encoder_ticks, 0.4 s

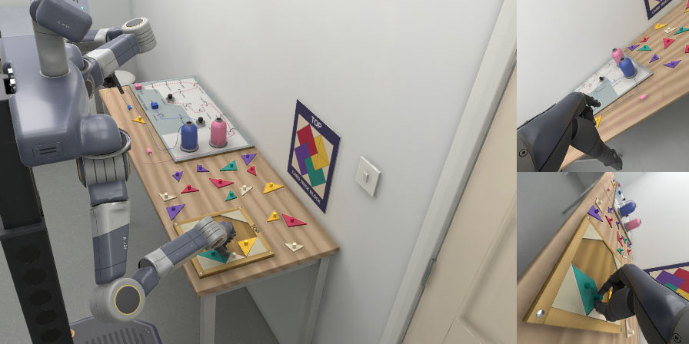R joints 95 46 -117 107 63 -44 -69, 406 -188 30, 40 -7 -91, 25 97 4, 1, tips 15 35 124, 16 59 125, 7 44 66, -10 42 59, -22 40 53. L joints 37 102 103 97 -73 -101 -132, 238 562 222, 0 0 -100, -100 0 0, 72, tips 15 12 123, 15 -106 124, 6 -44 74, -10 -40 66, -22 -39 60. Torso joints 661. Base. Camera -54 -1153 1094, 40 71 -58, 89 -44 8
3134,2570,717,3266,2768,1552,1265,1,15,35,124,16,59,125,7,44,66,-10,42,59,-22,40,53,2466,3206,3222,3147,1219,904,551,72,15,12,123,15,-106,124,6,-44,74,-10,-40,66,-22,-39,60,661,0,0,2048

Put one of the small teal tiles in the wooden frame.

3134,2569,716,3265,2768,1553,1264,10,16,28,124,16,66,125,7,44,67,-10,41,59,-22,40,54,2465,3206,3222,3148,1219,904,551,72,15,12,123,15,-106,124,6,-43,75,-10,-40,66,-21,-39,60,661,0,0,2048
